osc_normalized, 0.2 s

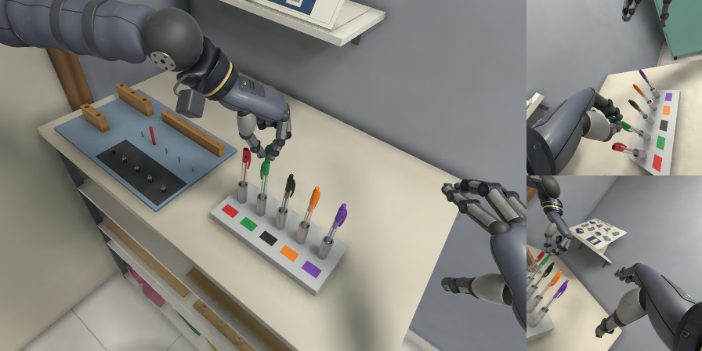R 536 -258 240, 55 48 -68, 51 46 73, 96, tips 15 -12 123, 21 106 124, 4 106 125, -13 107 122, -28 104 102. L 546 33 198, 11 -9 -99, -69 71 -14, 0, tips 15 -39 124, 24 -53 125, 6 -53 125, -10 -40 65, -22 -39 58. Base. Camera 214 -182 553, 58 38 -72, 61 -79 8

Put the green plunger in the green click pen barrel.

[0.000, 0.000, 0.000, 0.000, 0.000, 0.000, -1.00, 0.000, 0.000, 0.000, 0.000, 0.000, 0.000, 0.000, 0.000, 0.000, 0.000, 0.000, 0.000, 0.000, 0.000, 0.000, 0.000, 0.001, 0.013, 0.000, 0.000, 0.000, 1.00, 0.000, 0.000, 0.000, 0.000, 0.000, 0.000, 0.000, 0.000, 0.000, 0.000, 0.000, 0.000, 0.000, 0.000, 0.000, 0.000, 0.000, 0.000]
